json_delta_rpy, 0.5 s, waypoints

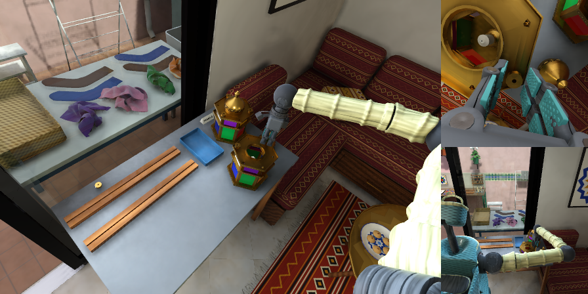R 609 -593 196, 0 0 -100, 55 -83 0, 33. Base. Camera 278 83 948, 42 -48 -77, -63 -76 13

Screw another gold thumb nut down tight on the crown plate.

{"arm": {"position": {"x": 0.0, "y": -0.5, "z": -1.5}, "rotation": {"roll": 0.1, "pitch": -0.1, "yaw": 58.1}}}
